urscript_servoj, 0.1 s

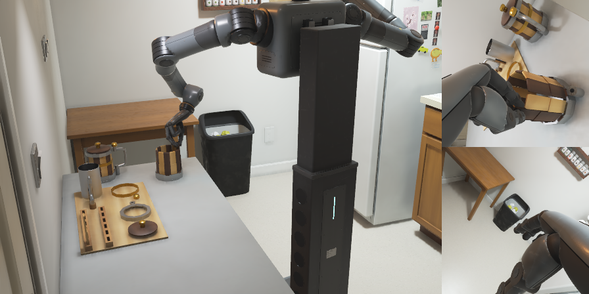R joints -29 61 57 134 80 -89 13, 374 -477 1343, 0 0 -100, 100 0 0, 96, tips 17 -13 122, 29 106 123, 6 107 125, -18 107 121. L joints 53 58 -87 83 -121 96 -57, 404 342 956, -41 5 -91, -7 -100 -3, 0, tips 17 -38 123, 24 -54 125, 6 -54 124, -14 -43 56. Torso joints 893. Base. Camera -1295 1072 1603, 82 -45 -34, -49 -87 -3
servoj([-0.5121, 1.0616, 0.9919, 2.3416, 1.4009, -1.5476, 0.2260]) # right
rq_move(0) # right
set_thumb([0.017, -0.013, 0.122]) # right
set_index([0.029, 0.106, 0.123]) # right
set_middle([0.006, 0.107, 0.125]) # right
set_ring([-0.018, 0.107, 0.121]) # right
servoj([0.9227, 1.0042, -1.5120, 1.4423, -2.1037, 1.6737, -0.9908]) # left
rq_move(255) # left
set_thumb([0.017, -0.038, 0.123]) # left
set_index([0.024, -0.054, 0.125]) # left
set_middle([0.006, -0.054, 0.124]) # left
set_ring([-0.014, -0.043, 0.056]) # left
set_torso([0.893])
set_base([0.000, 0.000, 0.0000])

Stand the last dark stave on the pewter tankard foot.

servoj([0.9188, 0.9960, -1.5137, 1.4300, -2.1067, 1.6675, -0.9920]) # left
set_thumb([0.019, -0.053, 0.118]) # left
set_index([0.023, -0.045, 0.121]) # left
set_middle([0.006, -0.048, 0.121]) # left
set_ring([-0.013, -0.043, 0.057]) # left
set_base([0.000, 0.000, 0.0004])
